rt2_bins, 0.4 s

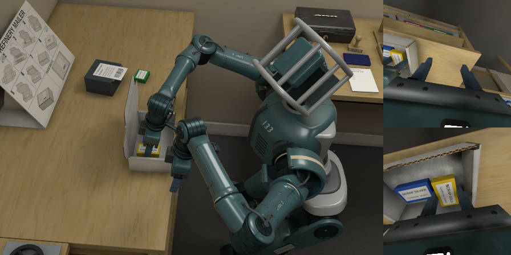R 497 50 911, 21 0 -98, 0 100 0, 45. L 394 236 1007, 20 -1 -98, 0 100 -1, 70. Base. Camera 340 1042 2050, 1 -70 -72, -100 -5 3

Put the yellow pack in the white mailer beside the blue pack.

0 129 128 107 128 128 128 126 128 128 128 128 128 128 93 128 128 128
